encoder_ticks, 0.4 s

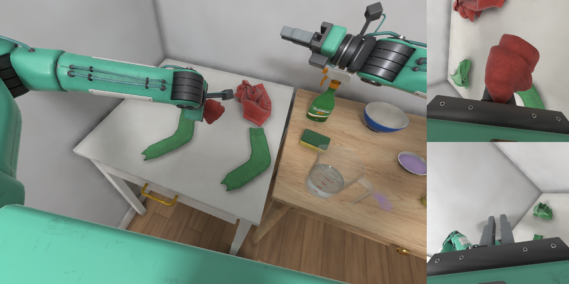R joints 97 49 -99 107 37 8 96, 655 -53 1154, 44 90 0, 69 -33 -64, 10. L joints 92 42 -103 119 48 -76 -2, 607 157 921, 60 2 -80, -80 -2 -60, 8. Torso joints 590. Base. Head 12 52. Camera 129 16 1374, 60 13 -79, 21 -98 0
3156,2609,925,3269,2475,2139,3138,10,3097,2525,880,3407,2593,1188,2024,8,590,0,0,2048,2185,2639

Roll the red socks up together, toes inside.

3156,2609,925,3269,2475,2139,3137,10,3024,2537,831,3464,2446,1143,2156,7,590,0,0,2048,2185,2639
